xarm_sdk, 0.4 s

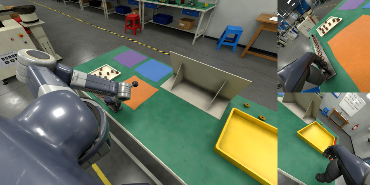R 336 -278 173, 1 0 -100, 100 4 1, 64, tips 15 7 125, 21 86 125, 4 87 126, -13 87 121, -28 89 109. L 328 463 30, 0 -1 -100, 0 -100 1, 9, tips 14 -32 124, 23 -56 124, 6 -55 124, -10 -42 56, -22 -42 51. Base. Head 43 46. Camera 91 53 609, 51 48 -72, 68 -73 0
right.set_servo_cartesian([335.9, -277.8, 172.9, 179.6, -0.2, 92.1])
right.set_gripper_position(569)
right.move_thumb(14.8, 7.3, 124.8)
right.move_index(21.3, 86.5, 125.1)
right.move_middle(3.8, 86.7, 125.6)
right.move_ring(-12.8, 87.0, 121.5)
right.move_little(-27.7, 89.4, 109.2)
left.set_servo_cartesian([328.4, 463.4, 30.2, 179.4, -0.2, 0.1])
left.set_gripper_position(81)
left.move_thumb(14.4, -31.6, 124.3)
left.move_index(23.3, -56.1, 124.1)
left.move_middle(5.6, -55.4, 123.9)
left.move_ring(-9.7, -42.2, 56.3)
left.move_little(-22.0, -41.6, 50.7)
base.move(0.0, 0.0, 0.0)
head.move(43.0, 45.8)

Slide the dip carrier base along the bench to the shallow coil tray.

right.set_servo_cartesian([336.0, -277.6, 172.9, 179.6, -0.2, 92.1])
right.set_gripper_position(572)
right.move_thumb(14.6, 6.6, 124.3)
right.move_middle(3.8, 86.9, 125.6)
right.move_little(-27.8, 88.8, 109.2)
left.set_servo_cartesian([327.0, 493.9, 31.9, 180.0, -0.2, 0.4])
left.set_gripper_position(0)
left.move_thumb(18.5, -63.5, 110.7)
left.move_index(21.1, -46.0, 120.1)
left.move_middle(4.8, -44.3, 118.3)
left.move_ring(-9.8, -42.3, 56.2)
left.move_little(-21.6, -41.6, 50.6)
head.move(42.9, 45.8)
